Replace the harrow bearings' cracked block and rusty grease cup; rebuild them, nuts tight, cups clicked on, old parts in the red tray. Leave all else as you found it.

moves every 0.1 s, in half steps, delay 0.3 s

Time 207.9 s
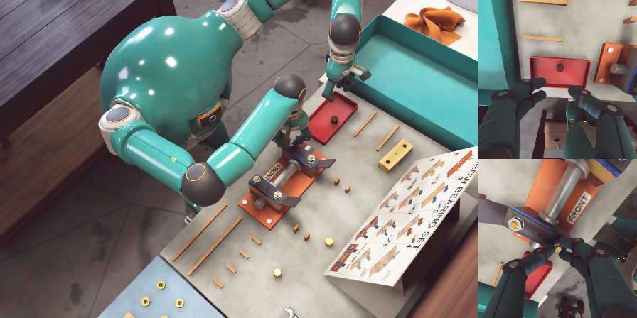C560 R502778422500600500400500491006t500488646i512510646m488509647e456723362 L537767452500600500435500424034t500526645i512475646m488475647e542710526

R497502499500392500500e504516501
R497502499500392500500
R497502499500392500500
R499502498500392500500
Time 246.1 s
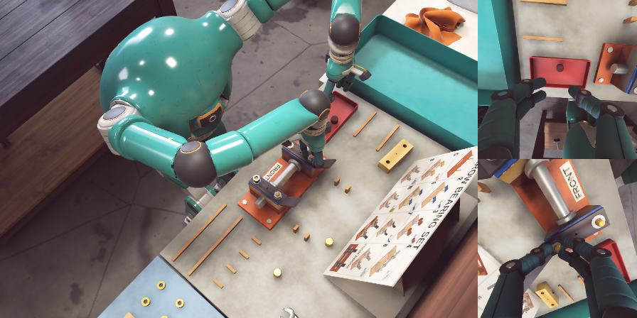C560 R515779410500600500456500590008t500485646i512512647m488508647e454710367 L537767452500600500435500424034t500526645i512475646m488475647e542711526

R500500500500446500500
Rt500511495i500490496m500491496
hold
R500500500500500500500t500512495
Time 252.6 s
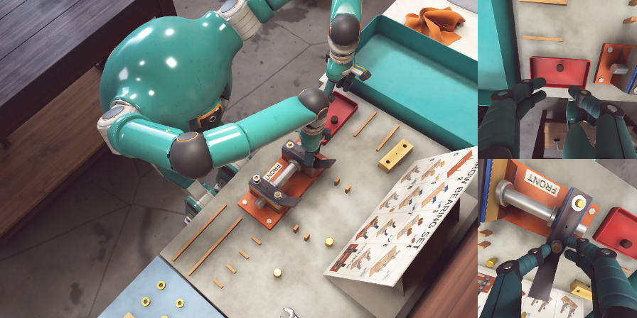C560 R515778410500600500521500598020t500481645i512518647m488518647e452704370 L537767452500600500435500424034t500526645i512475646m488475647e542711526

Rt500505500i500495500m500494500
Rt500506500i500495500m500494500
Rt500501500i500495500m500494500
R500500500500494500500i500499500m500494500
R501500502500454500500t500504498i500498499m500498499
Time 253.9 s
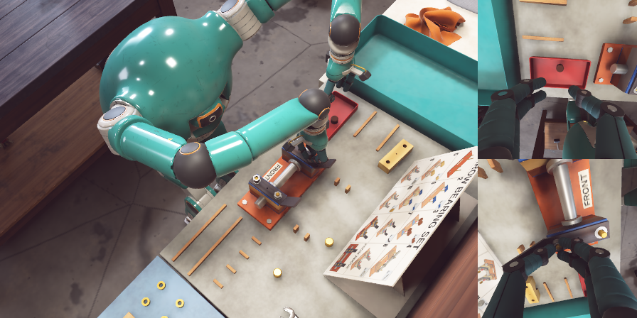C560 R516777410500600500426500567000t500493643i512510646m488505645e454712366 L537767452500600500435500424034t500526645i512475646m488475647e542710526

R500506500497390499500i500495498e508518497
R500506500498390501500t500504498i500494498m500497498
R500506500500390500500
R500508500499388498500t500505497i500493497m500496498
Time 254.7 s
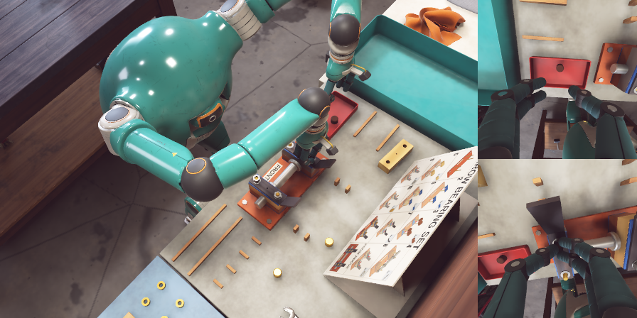C560 R515777410500600500440500420000t500493643i512510646m488506645e456720363 L536767452500600500435500424034t500526645i512475646m488475647e542711526

R500508500499388498500
R500508500499390498500e503516497
R500508500500390500500e504514499
R500508500500390500500e504514499
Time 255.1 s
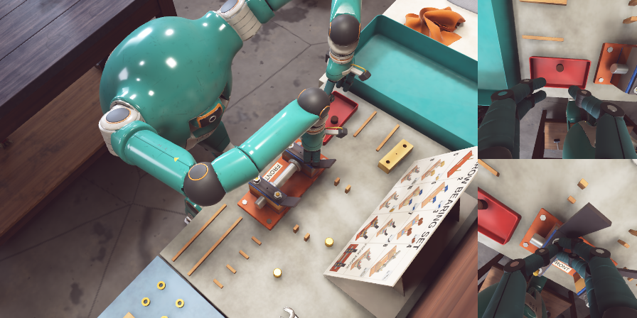C560 R515777410500600500518500402000t500492643i512510646m488505645e456724362 L536767452500600500435500424034t500526645i512475646m488475647e542711526

R501508502500388500500
R501508502499388498500
R501508502499390498500
R500508500500388500500
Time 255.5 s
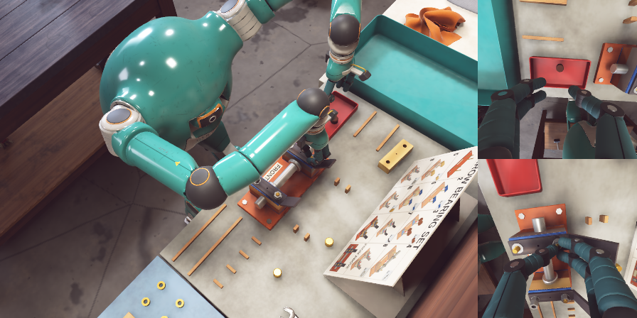C560 R515777410500600500584500446000t500493643i512510646m488505645e457726362 L537767452500600500435500424034t500526645i512475646m488475647e542711526

R498508501500396500500
R499508503500434500500
hold
hold
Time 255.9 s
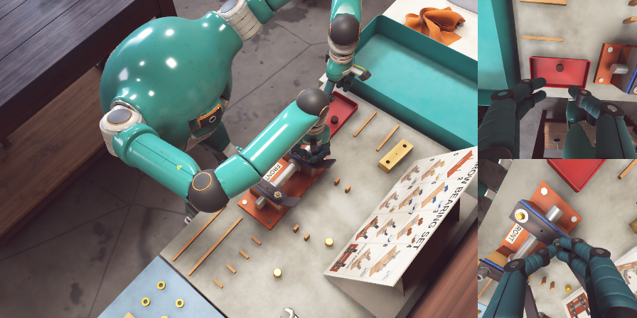C560 R515777409500600500597500525000t500493643i512510646m488506645e457730361 L537767452500600500435500424034t500526645i512475646m488475647e542711526

hold
R497510503t500504499i500495498m500497499
R497510503501504502500t500498501i500500499m500503501e497496499
R497506503501510502500t500491502i500506500m500510501
R497502505501524502500t500488503i500508501m500512502
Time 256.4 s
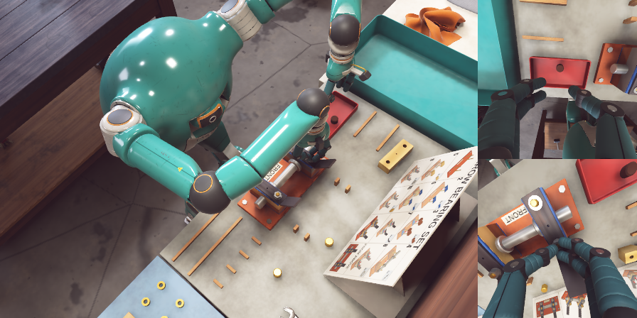C560 R515777409501600500590500544000t500493643i512510646m488506645e458730361 L537767452500600500435500424034t500526645i512475646m488475647e542711526

R497500505501562502500t500487503i500508501m500513502
R499498503501600502500t500491502m500510502
R500498500500616500500t500497501i500502501m500504501
R500498500500618500500t500501500m500499500
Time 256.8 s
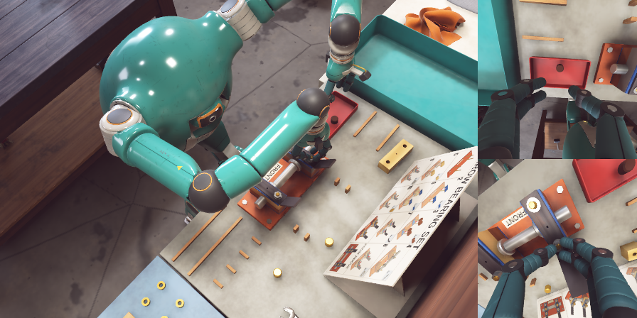C560 R515777410500600500595500530013t500485645i512515646m488514646e457729362 L537767452500600500435500424034t500526645i512475646m488475647e542711526

R501500502501620502500t500501500m500498500
R501500502501620502500i500499500e494480502
R501500502500620500500
R500498500500620500500
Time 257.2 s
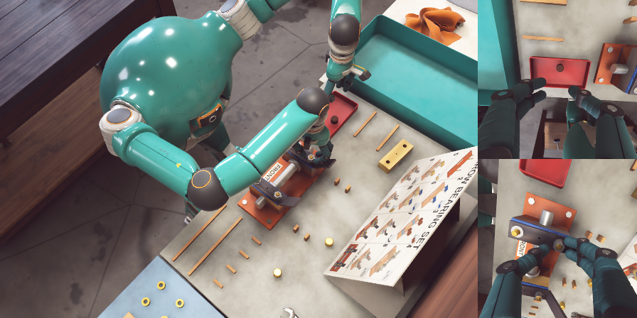C560 R515776410500600500585500448022t500480646i512518647m488519647e457726362 L537767452500600500435500424034t500526645i512475646m488475647e542710526

R502500499501620502500
R503500501501618502500
R503500501501618502500e496478506
R502500499501620502500
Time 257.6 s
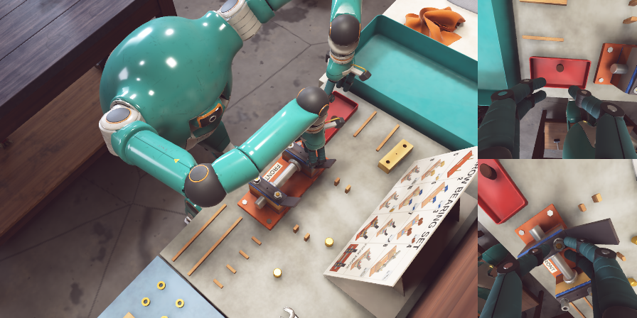C560 R515777410500600500512500401021t500481646i512518647m488518647e456722363 L537767452500600500435500424034t500526645i512475646m488475647e542710526

R502498499501620502500
R502500499500618500500
R499500498500618500500
R499500498501618502500e494474508
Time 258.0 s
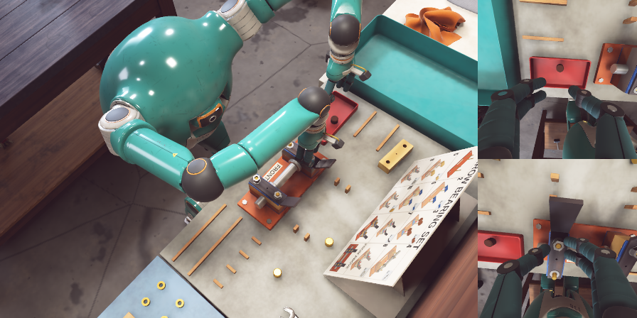C560 R515777410500600500430500428020t500481646i512518647m488518647e455718364 L537767452500600500435500424034t500526645i512475646m488475647e542710526

R499498498501620502500
R502498499501620502500
R500500500501618502500
R500500500501620502500
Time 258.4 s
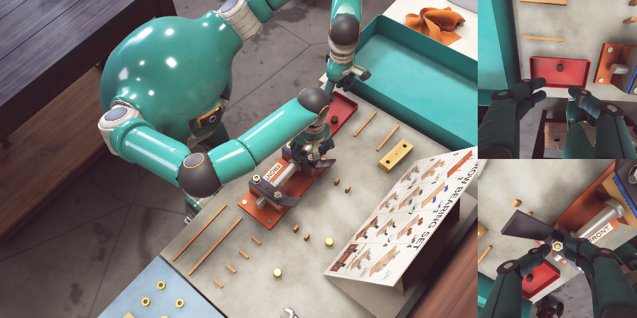C560 R515777410500600500400500508020t500481646i512518647m488518647e454713365 L537767452500600500435500424034t500526645i512475646m488475647e542710526

R499500498501620502500e491472511
R499500498503618501500
R500504500503614501500
R498508501501600502500
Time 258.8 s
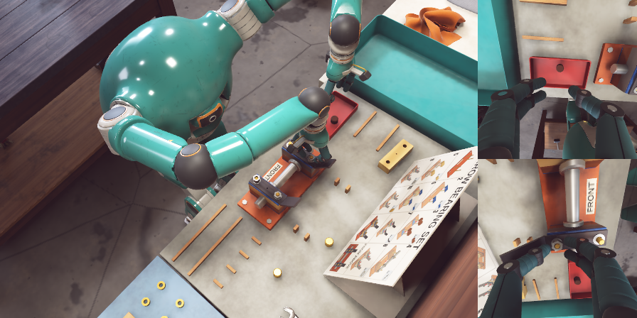C560 R515777410500600500444500583020t500481646i512518647m488518647e453708368 L537767452500600500435500424034t500526645i512475646m488475647e542710526

R500506500500560500500
R500502500500520500500
hold
R500500500500500500500
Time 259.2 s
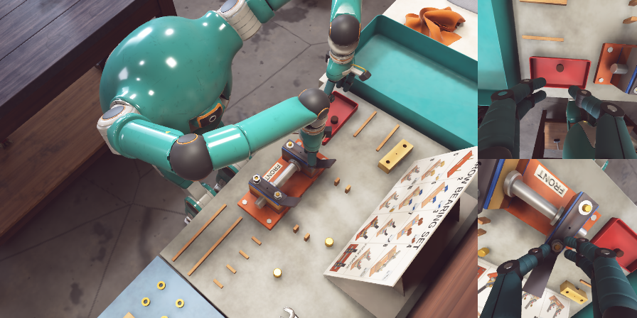C560 R515778410500600500518500598020t500481646i512518647m488518647e452704370 L537767452500600500435500424034t500526645i512475646m488475647e542710526

hold
Rt500505500i500495500m500495500
Rt500506500i500494500m500494500
R502502499
Rt500501500i500494500m500494500
Rt500500499i500494499m500494499
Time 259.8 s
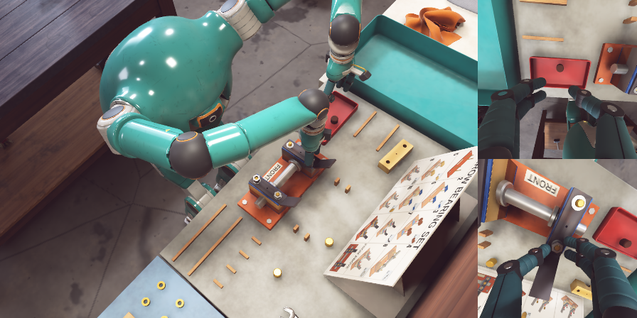C560 R515778410500600500521500598017t500483646i512516647m488516647e452704370 L537767452500600500435500424034t500526645i512475646m488475647e542710526

Ri500499499m500494499
R500500500500492500500t500506498i500498499m500498499
R500500500500454500500t500511497i500496498m500497498
R502500499499412498500t500513495i500493497m500496497
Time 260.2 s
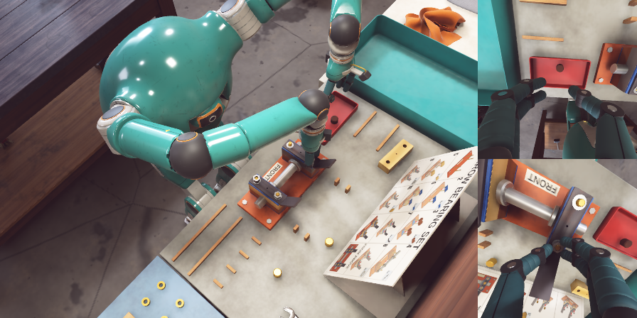C560 R515778410500600500521500598010t500483646i512511647m488510647e452704370 L537767452500600500435500424034t500526645i512475646m488475647e542710526

R502502499499392498500t500510497i500494498m500495498e505520490
R501502502497390499500t500510496i500493497
R501502502497390499500t500510496i500491497m500495499
R501502502499390498500t500511495m500495498
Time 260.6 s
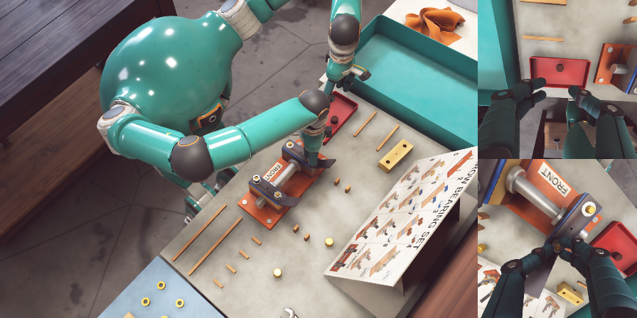C560 R515778409500600501478499597007t500486645i512511647m488509646e453708368 L537767452500600500435500424034t500526645i512475646m488475647e542710526

R501502502500390500500
R501502502499388498500i500491496
R501504502499390498500t500510496
R501504502499390498500e504518494
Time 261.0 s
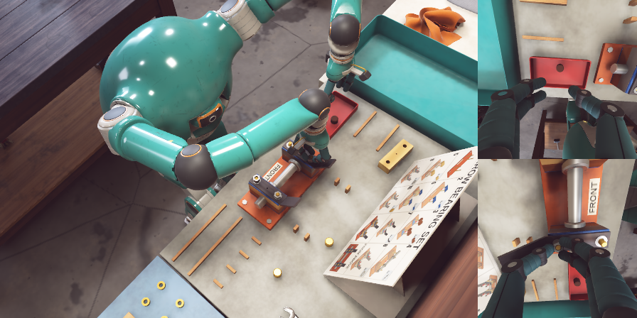C560 R516778410500600500413500550006t500487645i512511647m488508646e454713366 L537767452500600500435500424034t500526645i512475646m488475647e542711526

R498504501497390499500t500504499i500494498m500499500
R498506501498388501500
R500508500500388500500i500496499
R500508500500390500500
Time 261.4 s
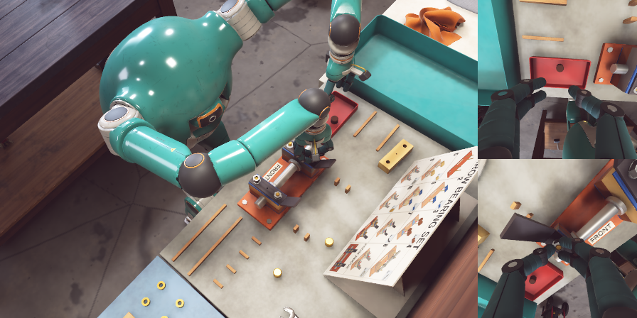C560 R516777410500600500404501471002t500490644i512510646m488508645e455717364 L537767452500600500435500424034t500526645i512475646m488475647e542710526

R500508500499388498500e503516495
R500508500499390498500e503514497
R500508500500388500500e503516497
R500510500500388500500
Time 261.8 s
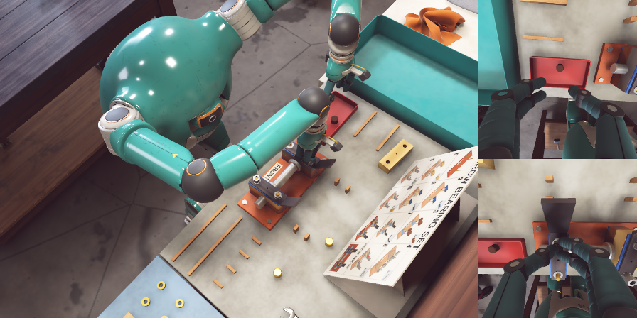C560 R515777410500600500457500410000t500493643i512510646m488507645e456721363 L536767452500600500435500424034t500526645i512475646m488475647e542710526

R500510500499388498500
R500510500499390498500
R500510500499388498500i500495498m500498499
R500510500500388500500t500501500
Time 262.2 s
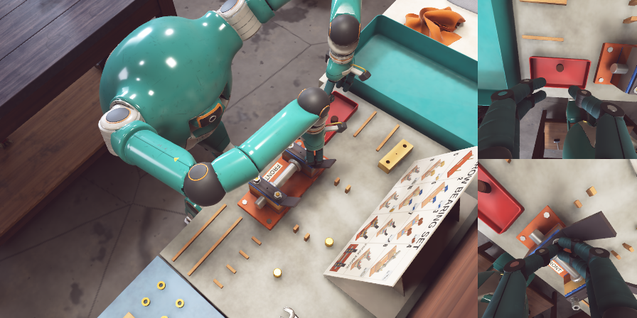C560 R515777410500600501538501407000t500493643i512510646m488507645e456724362 L536767452500600500435500424034t500526645i512475646m488475647e542710526

R501510502498390501500e504512501
R501510502500390500500t500503499i500494498m500496499e502510499
R501510502500388500500
R501510502500396500500t500505498i500492497m500495498
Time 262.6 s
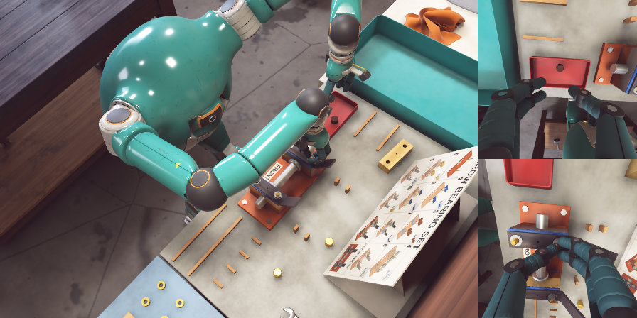C560 R515777410500600500594500465000t500493643i512509646m488507645e457727362 L537767452500600500435500424034t500526645i512475646m488475647e542710526

R499510503500434500500
R499510503500476500500
hold
hold
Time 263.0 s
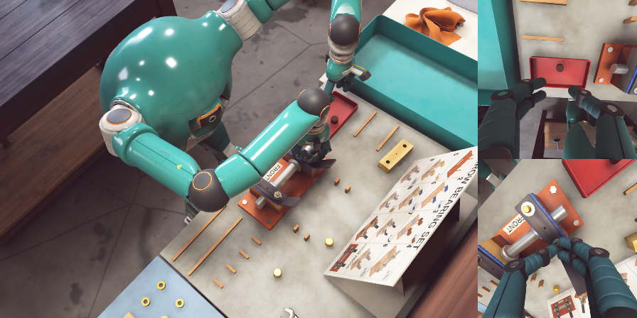C560 R515776410500600500592500539000t500493643i512509646m488507645e458729362 L537767452500600500435500424034t500526645i512475646m488475647e542710526

R497512503t500504498i500494497m500496498
R497510503501504502500t500498501i500500499m500502500
R497506503501510502500t500491502i500506500m500509501
R497502503501524502500t500488503i500508501m500511501
R497500505500562500500t500487503i500509501m500511501
